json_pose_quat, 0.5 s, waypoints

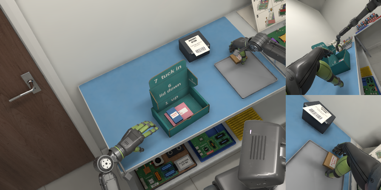R 674 -315 879, 1 0 -100, 100 7 1, 74, tips 15 2 124, 21 92 126, 4 91 125, -12 92 121, -27 92 108. L 409 263 966, 24 -62 -75, -26 70 -67, 96, tips 15 12 123, 22 -106 124, 4 -106 125, -12 -107 121, -27 -101 104. Base. Camera -217 365 2231, 55 -11 -83, -38 -92 -13
{"right": {"position": [0.674, -0.315, 0.879], "rotation": [0.005, 0.682, 0.732, 0.004], "gripper": 0.074, "thumb": [0.015, 0.002, 0.124], "index": [0.021, 0.092, 0.126], "middle": [0.004, 0.091, 0.125], "ring": [-0.012, 0.092, 0.121], "little": [-0.027, 0.092, 0.108]}, "left": {"position": [0.409, 0.263, 0.966], "rotation": [0.065, -0.167, 0.919, -0.351], "gripper": 0.096, "thumb": [0.015, 0.012, 0.123], "index": [0.022, -0.106, 0.124], "middle": [0.004, -0.106, 0.125], "ring": [-0.012, -0.107, 0.121], "little": [-0.027, -0.101, 0.104]}, "base": [0.000, 0.000, 0.000]}

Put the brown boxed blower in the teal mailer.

{"right": {"position": [0.647, -0.318, 0.875], "rotation": [0.005, 0.682, 0.731, 0.004], "gripper": 0.072, "thumb": [0.015, 0.003, 0.124], "index": [0.021, 0.090, 0.126], "middle": [0.004, 0.090, 0.125], "ring": [-0.012, 0.091, 0.121], "little": [-0.028, 0.092, 0.108]}, "left": {"position": [0.408, 0.263, 0.966], "index": [0.021, -0.106, 0.124], "middle": [0.004, -0.106, 0.126], "ring": [-0.012, -0.107, 0.122], "little": [-0.028, -0.104, 0.102]}}
